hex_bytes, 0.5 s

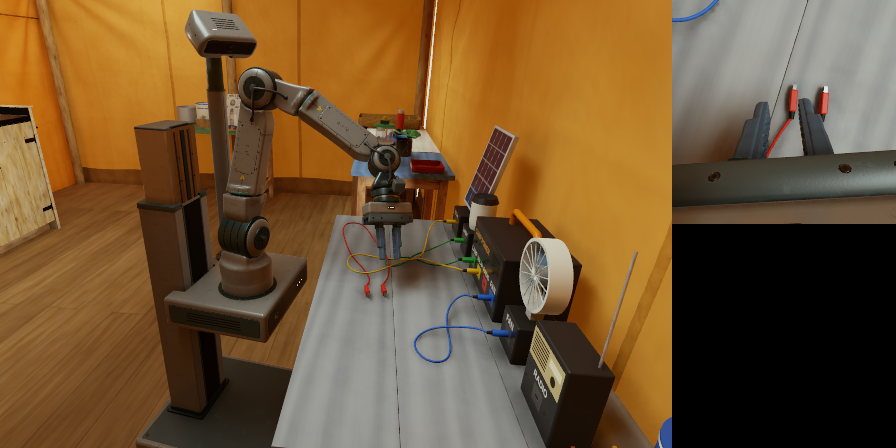R 135 419 856, 6 86 -51, -96 -9 -27, 25. Base. Camera 511, 1 37 93, 100 -2 0

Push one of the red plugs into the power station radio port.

7038EB9527157CE964C57800800800
